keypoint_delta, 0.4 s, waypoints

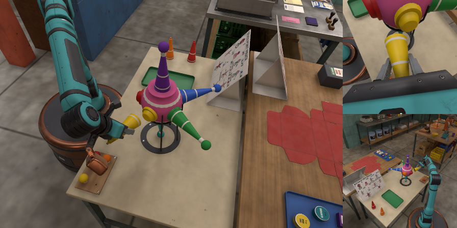R -132 692 491, 44 78 45, 83 -15 -54, 44. Base. Camera 928, 4 77 64, 100 -6 0

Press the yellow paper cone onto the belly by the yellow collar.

R532501476521478515505478526 B500500500
